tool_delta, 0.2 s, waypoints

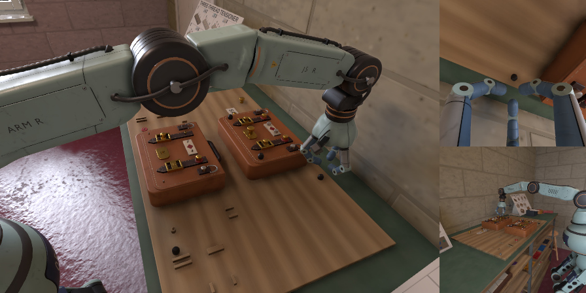R 281 437 480, 10 99 4, -30 -1 96, 23, tips 0 -20 132, 17 9 133, -17 10 132. Base. Camera 503, 2 63 78, 100 -3 0

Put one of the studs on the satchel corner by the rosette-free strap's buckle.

R497500508500499500501t500500500i499500500m500500500 B500500500
